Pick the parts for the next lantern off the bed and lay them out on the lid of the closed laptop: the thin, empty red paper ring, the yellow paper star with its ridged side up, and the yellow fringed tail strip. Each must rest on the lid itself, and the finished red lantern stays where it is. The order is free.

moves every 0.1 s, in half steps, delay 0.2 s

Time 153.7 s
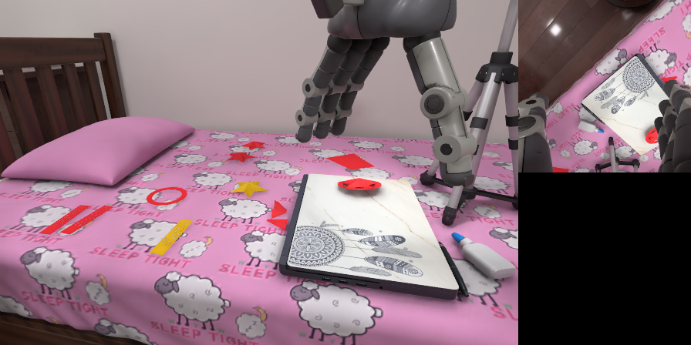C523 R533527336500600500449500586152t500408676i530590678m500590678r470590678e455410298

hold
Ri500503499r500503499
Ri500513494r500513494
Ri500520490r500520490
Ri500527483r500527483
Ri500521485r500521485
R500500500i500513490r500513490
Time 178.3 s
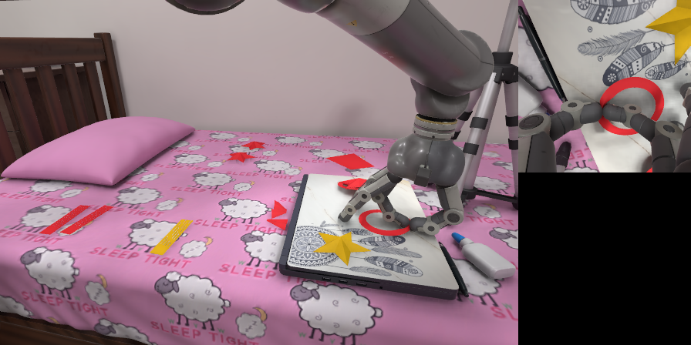C523 R567581373495600503415494553010t500481658i530611667m500514660r470612667e488480326

Ri500506495r500507494
Rm500502500
Rt500499500
hold
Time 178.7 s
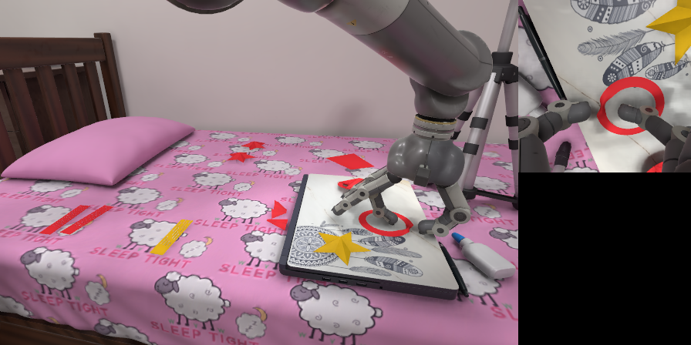C523 R567581373495600503415495552035t500470658i530623658m500528660r470623658e488480326

hold
R500498500
R500494500
R500474500
R496450501
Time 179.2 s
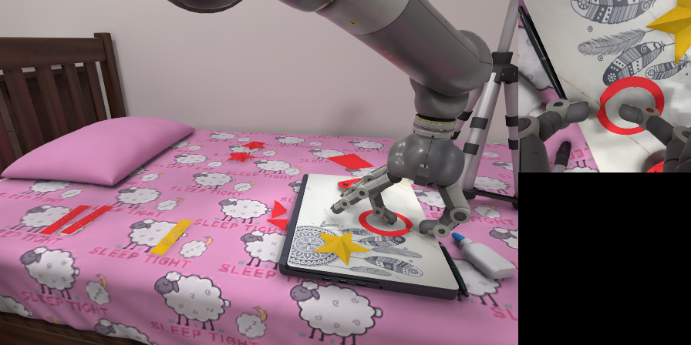C523 R567580373495600503415495552036t500469658i530624657m500529660r470624657e488479326

R484428500
R466420503
R442432506e482398470
R424454507
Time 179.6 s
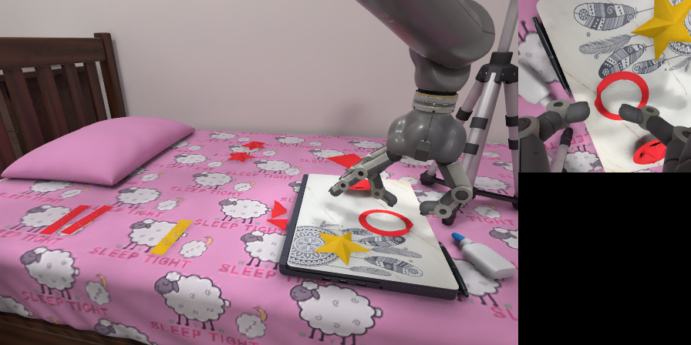C523 R564566373496600503415495553036t500469658i530624657m500529660r470624657e487464323

R410476507500496500500
R400490508498492500500
R394498509498490500500
R397500511498490500500
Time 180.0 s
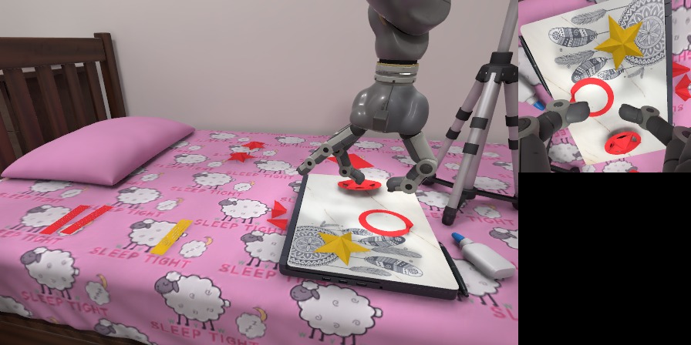C523 R545560375497600503414496550036t500469658i530624657m500529660r470624657e480444317

R396500509500492502500
R396500509500492502500
R396500509498492500500
R397498511498492500500
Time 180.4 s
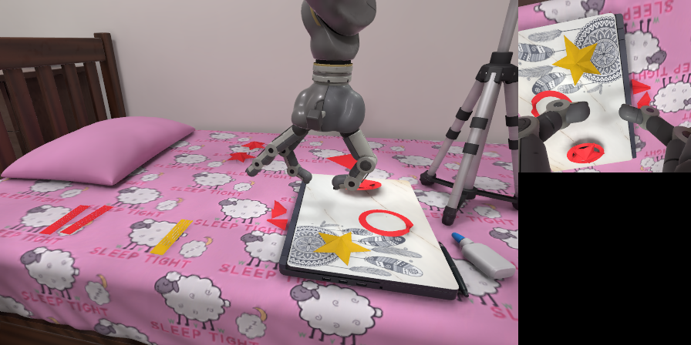C523 R522560377497600502410497544036t500469658i530624657m500529660r470624657e472430316

R396498509498492500500
R398500509500490500500
R397500511500490500500
R398500509498492500500
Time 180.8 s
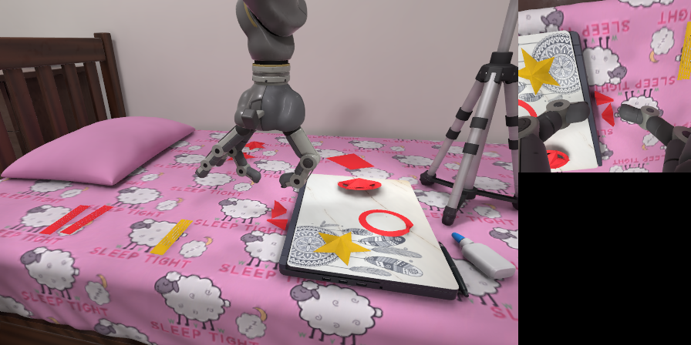C523 R499560379499600501408498538036t500469658i530624657m500529660r470624657e463421319

R398506509498492500500
R400514510500490500500
R408524509500492500500
R418532506500494500500
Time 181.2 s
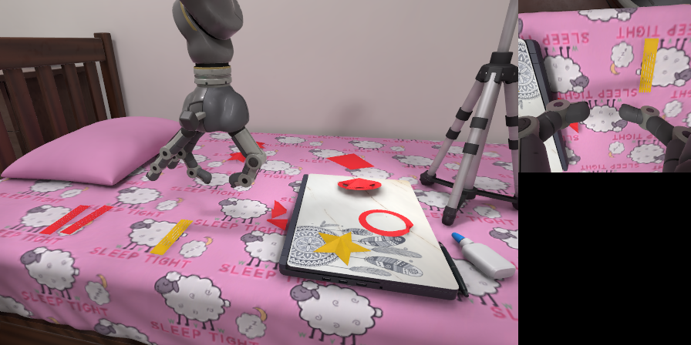C523 R476561382500600500405499532036t500469658i530624657m500529660r470624657e454415323

R434536506
R448536504
R462532503
R474524502
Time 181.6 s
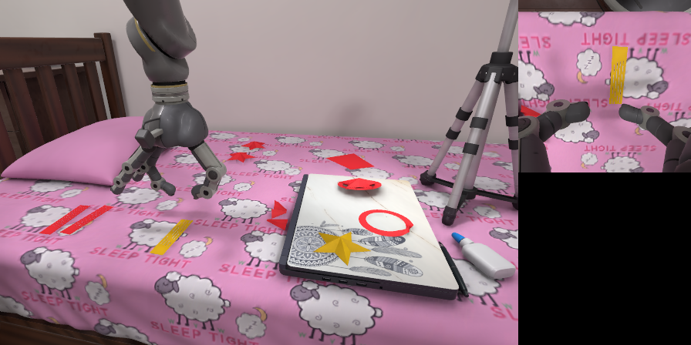C523 R461569383500600500404500529036t500469658i530624657m500529660r470624657e451416331

R486512502
R496504501
hold
hold
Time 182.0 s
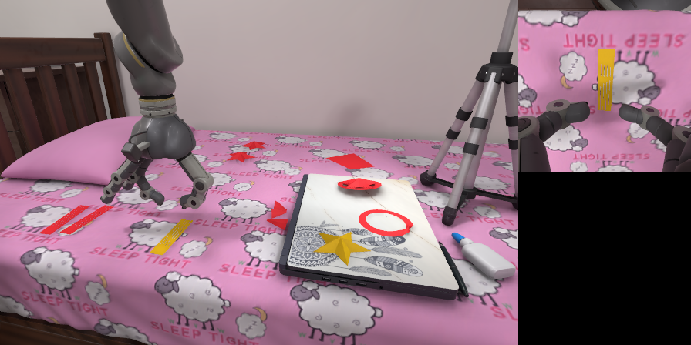C523 R457572383500600500404500529036t500469658i530624657m500529660r470624657e450417335

R500520500500498500500
R502540502
R502550502
R502548502
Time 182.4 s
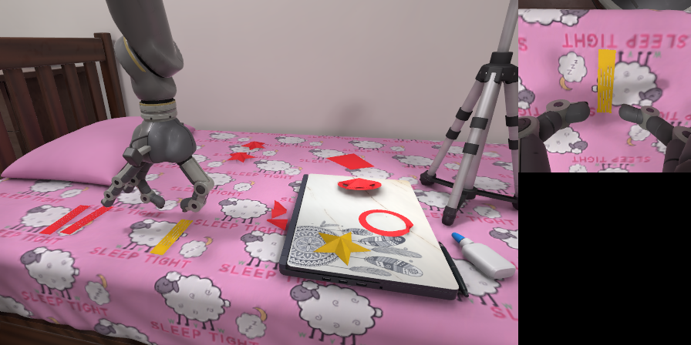C523 R458577383499600500404499529036t500469658i530624657m500529660r470624657e452420337

R500542500
R500534500
R500522500
R500514500
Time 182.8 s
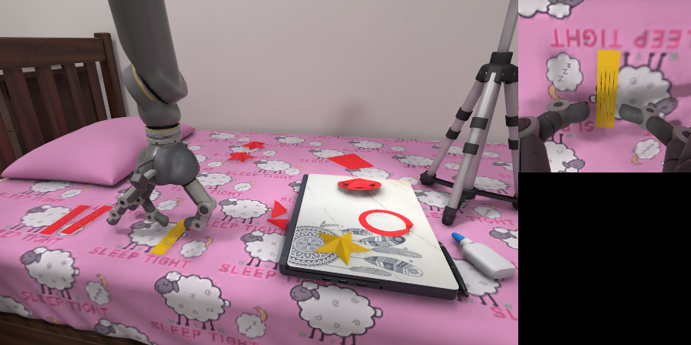C523 R458586383499600500404499528036t500469658i530624657m500529660r470624657e454427344

R500508500
hold
hold
Rt500505501m500496501
hold
